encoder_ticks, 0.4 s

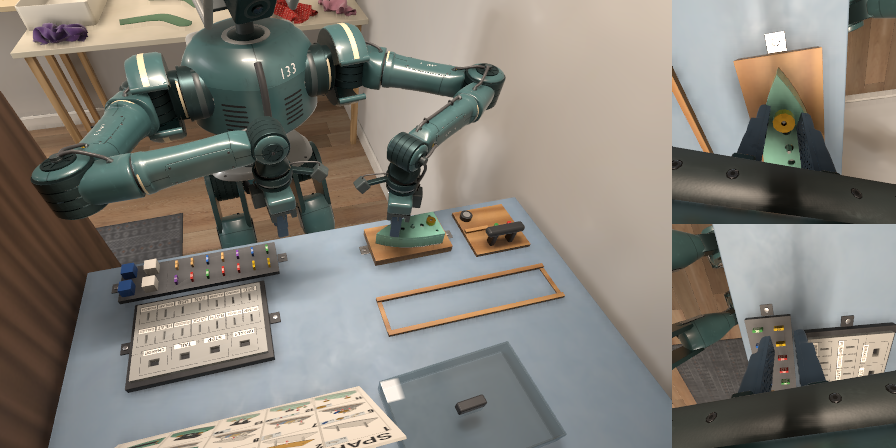R joints 98 25 -86 113 -81 94 -1, 359 -42 151, -1 -1 -100, 100 0 -1, 23. L joints 86 57 -90 122 87 -89 -54, 382 214 73, 0 0 -100, -87 48 0, 30. Torso joints 374. Base. Camera 893 -123 743, -63 24 -74, 35 94 0
3158,2327,1064,3338,1131,3114,2041,23,3031,2694,1030,3434,3035,1037,1435,30,374,0,0,2048

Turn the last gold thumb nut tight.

3161,2327,1066,3337,1134,3116,2041,23,3040,2695,1024,3432,3044,1039,2013,30,372,0,0,2048
